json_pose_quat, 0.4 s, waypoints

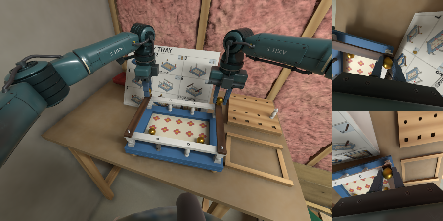R 570 -132 150, 0 0 -100, -16 -99 0, 26. L 594 147 150, 0 0 -100, 100 -3 0, 26. Base. Head 7 41. Camera 113 11 481, 75 10 -66, 13 -99 0
{"right": {"position": [0.570, -0.132, 0.150], "rotation": [0.002, -0.997, 0.080, 0.001], "gripper": 0.026}, "left": {"position": [0.594, 0.147, 0.150], "rotation": [0.001, -0.718, -0.696, -0.002], "gripper": 0.026}, "base": [0.000, 0.000, 0.000], "head": [0.128, 0.720]}

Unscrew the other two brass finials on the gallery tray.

{"right": {"rotation": [0.001, -0.999, 0.034, 0.000], "gripper": 0.041}, "left": {"position": [0.594, 0.147, 0.149], "rotation": [0.001, -0.689, -0.725, -0.002], "gripper": 0.041}, "head": [0.130, 0.720]}
